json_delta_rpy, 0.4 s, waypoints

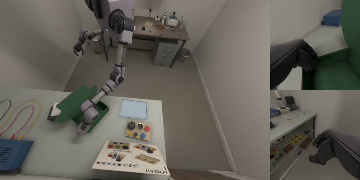R 305 -268 158, 19 50 -85, 89 -45 -7, 36, tips 15 21 124, 23 72 125, 5 73 125, -11 40 66, -27 38 59. L 608 446 74, 13 -29 -95, -91 -42 0, 5, tips 14 -37 124, 21 -56 126, 5 -58 125, -12 -41 57, -27 -38 53. Base. Camera 408 782 938, -36 -37 -86, -79 60 7

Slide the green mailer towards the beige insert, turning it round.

{"right": {"position": {"x": 0.2, "y": 0.1, "z": 0.0}, "thumb": {"thumb_x": 0.1, "thumb_y": 0.1, "thumb_z": 0.0}, "index": {"index_x": 0.2, "index_y": 0.0, "index_z": 0.0}, "middle": {"middle_x": 0.0, "middle_y": 0.1, "middle_z": 0.0}, "ring": {"ring_x": -0.2, "ring_y": -0.4, "ring_z": -0.6}, "little": {"little_x": -0.3, "little_y": 0.0, "little_z": -0.4}}, "left": {"position": {"x": -25.5, "y": 22.5, "z": 0.1}, "rotation": {"roll": 0.0, "pitch": 0.0, "yaw": 17.0}, "grip": 0.00, "thumb": {"thumb_x": 4.2, "thumb_y": -20.0, "thumb_z": -8.0}, "index": {"index_x": -0.8, "index_y": 9.9, "index_z": -4.0}, "middle": {"middle_x": 0.0, "middle_y": 9.7, "middle_z": -4.3}, "ring": {"ring_x": 0.0, "ring_y": -1.8, "ring_z": -1.2}, "little": {"little_x": 0.1, "little_y": -0.5, "little_z": -0.5}}, "base": {"forward": -0.1, "left": 0.2, "turn_left": 0.0}}
